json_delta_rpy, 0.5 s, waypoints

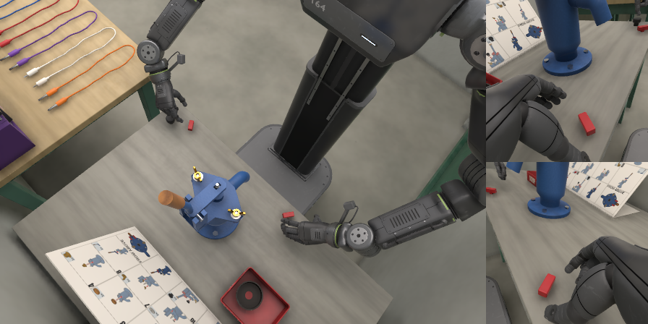R 295 -302 60, -29 41 -86, 81 58 1, 31, tips 13 9 104, 12 69 105, 5 37 62, -8 34 56, -17 32 50. L 299 192 61, -30 -40 -86, -80 60 1, 81, tips 12 11 103, 17 -89 104, 3 -90 105, -11 -90 102, -23 -85 87. Base. Camera 616 144 962, -34 -20 -92, -68 73 9

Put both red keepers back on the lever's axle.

{"right": {"position": {"x": 0.0, "y": 0.1, "z": 0.0}, "thumb": {"thumb_x": -0.1, "thumb_y": -0.1, "thumb_z": 0.0}, "index": {"index_x": -0.1, "index_y": -0.7, "index_z": 0.0}, "middle": {"middle_x": 0.0, "middle_y": 0.0, "middle_z": -0.7}, "ring": {"ring_x": -0.2, "ring_y": 0.1, "ring_z": 0.3}, "little": {"little_x": -0.1, "little_y": 0.1, "little_z": -0.9}}, "left": {"position": {"x": 0.2, "y": 0.2, "z": -0.1}, "grip": 0.78, "thumb": {"thumb_x": 0.0, "thumb_y": 0.3, "thumb_z": -0.5}, "index": {"index_x": -4.2, "index_y": 0.4, "index_z": 0.0}, "middle": {"middle_x": 1.5, "middle_y": 50.6, "middle_z": -30.1}, "ring": {"ring_x": 1.5, "ring_y": 51.4, "ring_z": -23.4}, "little": {"little_x": 4.6, "little_y": 40.0, "little_z": -4.7}}, "base": {"forward": 0.2, "left": 0.0, "turn_left": 0.0}}
